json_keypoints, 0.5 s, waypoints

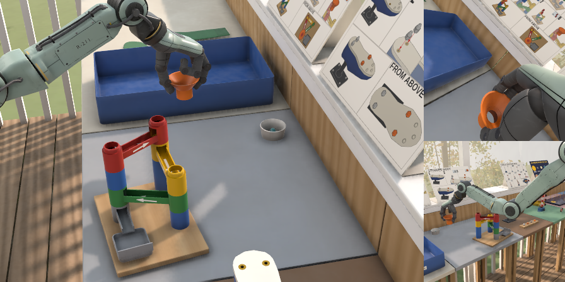R 805 45 186, 1 0 -100, 100 4 1, 46, tips 19 25 147, 31 93 149, 7 89 149, -13 52 68. Base. Camera 285 -1124 857, 38 74 -55, 88 -47 -3
{"arm": {"points": [804.3, 45.6, 305.8, 772.1, 43.9, 185.6, 838.3, 46.4, 186.1], "thumb": [19.5, 25.2, 147.2], "index": [31.1, 92.6, 149.2], "middle": [7.2, 88.5, 148.9], "ring": [-13.4, 51.9, 67.8]}, "base": [0.0, 0.0, 0.000]}

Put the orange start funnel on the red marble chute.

{"arm": {"points": [728.0, -13.9, 368.6, 702.5, -14.1, 248.5, 753.9, -14.5, 248.6], "thumb": [21.7, 50.3, 141.8], "index": [29.7, 76.1, 147.3], "middle": [7.1, 77.0, 145.5]}, "base": [-0.2, 0.0, 0.000]}
